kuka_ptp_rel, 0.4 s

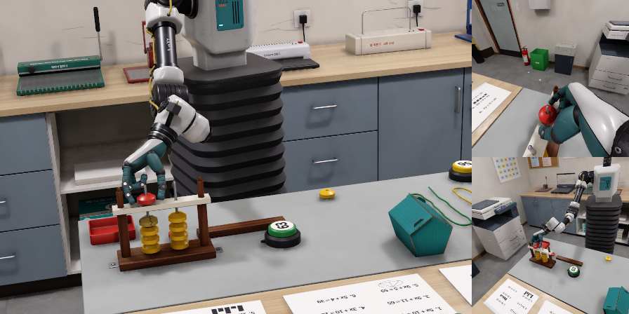R joints 36 14 61 -31 -67 111, 626 -472 957, 59 -9 -80, -15 -99 0, 32, tips 15 14 124, 15 80 126, 6 43 74, -10 40 66, -21 39 60. Torso joints 412. Base. Camera 2218 -930 1590, -87 37 -32, 41 91 -6

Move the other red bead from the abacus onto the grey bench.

PTP_REL {A1 0.03, A2 -0.01, A3 -0.08, A4 -0.02, A5 0.03, A6 0.01}
GRIP(20.2)
SET_thumb({thumb_x 0.1, thumb_y 5.3, thumb_z 0.0})
SET_index({index_x 0.0, index_y -7.8, index_z 0.0})
